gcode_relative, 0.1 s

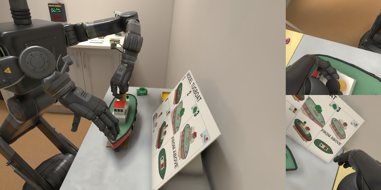R 475 -220 213, 0 0 -100, 95 31 0, 96, tips 15 -12 123, 21 106 124, 4 106 125, -13 107 122, -28 104 102. L 404 86 163, 6 26 -96, 27 92 26, 24, tips 16 -27 124, 24 -65 125, 6 -67 125, -10 -41 58, -22 -41 52. Base. Camera 734 -538 552, -30 82 -49, 93 37 3

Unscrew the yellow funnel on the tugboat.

T2 G91 G1 X0.8 Y-0.1 Z0.0 A0.1 B-0.1 C11.0 S9.4
